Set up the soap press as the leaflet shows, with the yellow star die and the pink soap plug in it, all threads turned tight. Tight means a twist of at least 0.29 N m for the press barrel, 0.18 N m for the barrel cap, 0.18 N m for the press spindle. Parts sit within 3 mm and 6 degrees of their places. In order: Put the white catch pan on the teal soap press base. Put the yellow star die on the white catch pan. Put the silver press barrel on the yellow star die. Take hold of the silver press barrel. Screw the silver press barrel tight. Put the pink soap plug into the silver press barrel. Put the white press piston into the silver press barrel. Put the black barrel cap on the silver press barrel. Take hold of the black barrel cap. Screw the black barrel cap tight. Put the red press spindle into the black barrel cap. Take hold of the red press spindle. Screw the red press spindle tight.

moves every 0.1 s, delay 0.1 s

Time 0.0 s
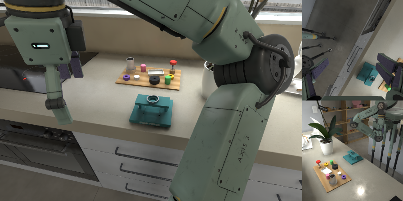C540 R463546305488599506471491595120e547533308 E507540

hold
E491497
E467490
E434481
E400471
E376463
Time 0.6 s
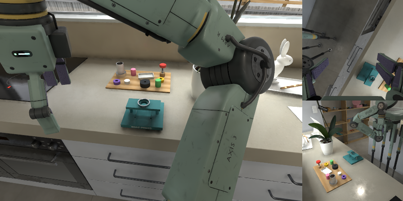C538 R454547300487599505461491592120e538533312 E501538

E365460
E370461
E390467
E421476
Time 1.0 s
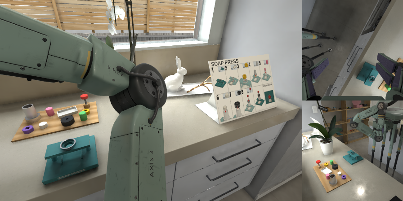C529 R424551263487599497419491558120e490537317 E470529

hold
hold
hold
hold
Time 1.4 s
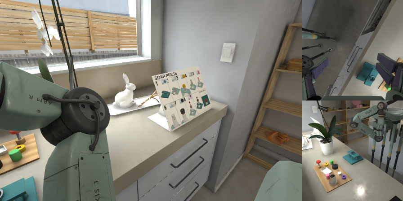C524 R417553241488599494407491535120e466539310 E455524

hold
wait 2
R500498500
R500493500e500493500
R500487500e500486500
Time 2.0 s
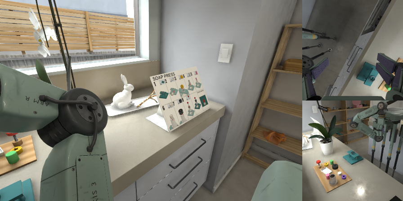C524 R417552240488599494406491534120e466539310 E454524

R500485500e500484501
R500490500e500489500
hold
hold
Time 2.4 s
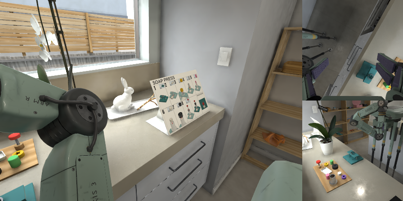C524 R417553240488599494406491534120e466539310 E454524

E501501
E516504
E543509
E577516
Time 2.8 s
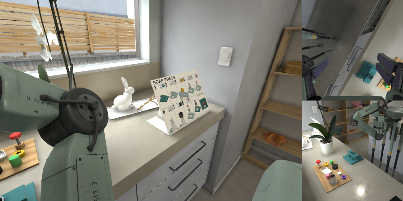C524 R417552241488599494407491535120e467539310 E455524

E609523
E632528
E644531
E642530
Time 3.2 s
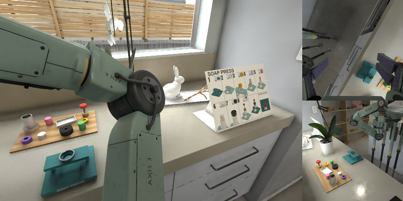C529 R430550273486599499428491568120e502537318 E478529

E626527
E599521
E563514
hold
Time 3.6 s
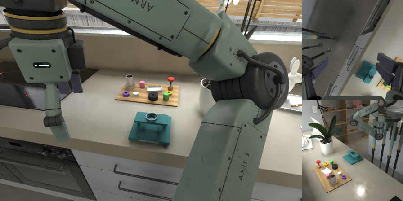C536 R466548306488599507475491596120e550534305 E510536

hold
hold
hold
hold
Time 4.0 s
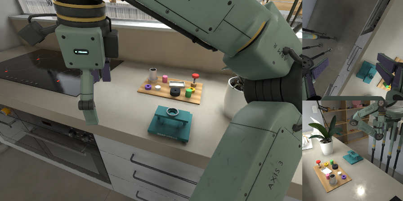C537 R475547310489599508486491599120e559533300 E516537

hold
R502499505501505502460
R503498511503510504460
R506501519505517507460
R507506524507523509500
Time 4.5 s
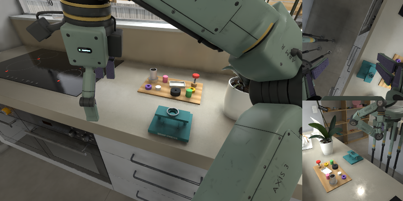C537 R475547313486598512496488599120e560534298 E516537

R509510529509527511500
R509512530510528511461
R509512531511528511500
R510513531511528510500e515509489
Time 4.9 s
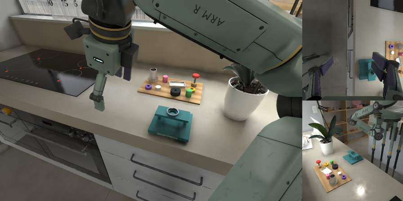C537 R479551325480593531537478590097e569536291 E516537

R510513531512528509500e511512497
R511515532513528509500e508515503
R510514532514528508500e504510503
R510514531514528508500e500508507
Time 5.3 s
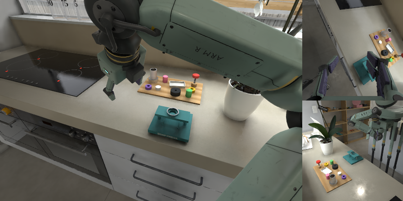C537 R483557338485583554572472563078e574540288 E516537

R510514530514527507500e496505510
R510514528513525506500e494499508
R508510522511520504500e492499509
R505507515508514502500e492505514
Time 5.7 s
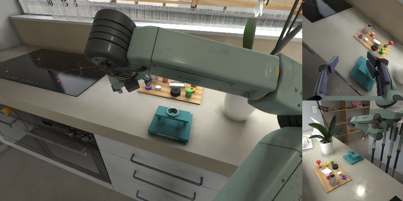C537 R488563351502571571593472526078e573542291 E516537

R502504508504507501500e495505511
R501501502502502500500e498502504
hold
R500500500
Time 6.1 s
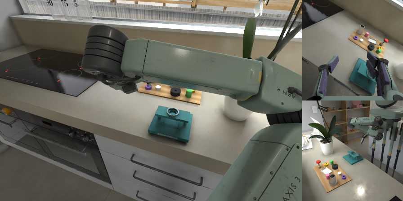C537 R489564354507566574595472515078e571544295 E516537

hold
B500502499
B500505496
B500508494
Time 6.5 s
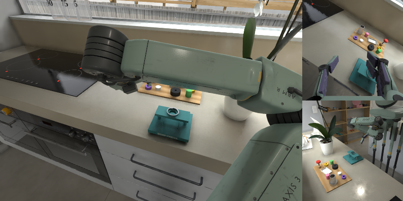C537 R488564354507566574595472515078e571544295 E516537

B501512491
B501515489
B501519486
B501522484
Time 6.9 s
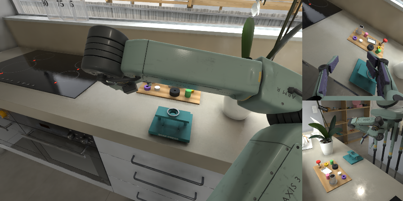C537 R489564354507566574595472515078e572544295 E516537

B501525481
B502527479
B502530477
B502533476
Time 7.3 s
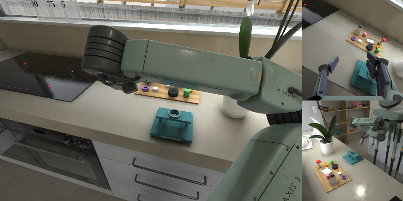C537 R489564354507566574595472515078e572544295 E516537

B502535474
B502537472
B502539470
B503542469
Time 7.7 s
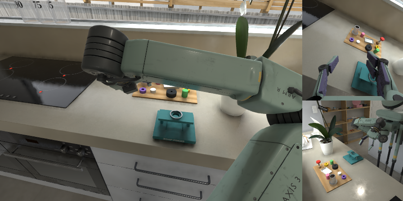C537 R488564354507566574595472516078e572544295 E516537

B503543468
B503544467
B503545466
B503546466
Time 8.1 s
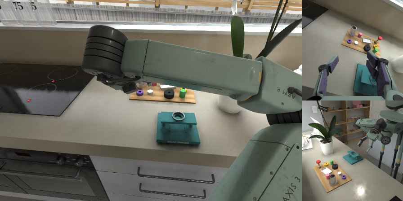C537 R489564354507566574595472516078e572544295 E516537

B503546465
B503546465
B503545466
B503546466
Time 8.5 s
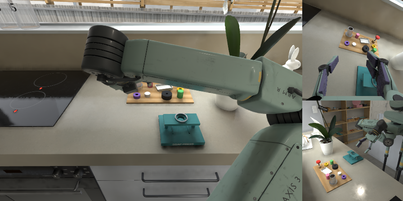C537 R488564354507566574595472516078e572544295 E516537

B503546466
B503544467
B503542468
B503542469
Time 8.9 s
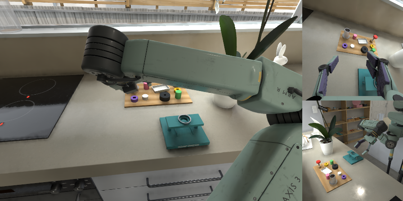C537 R489564354507566574595472516078e572544295 E516537

B503540470
B503538472
B502536473
B502534474
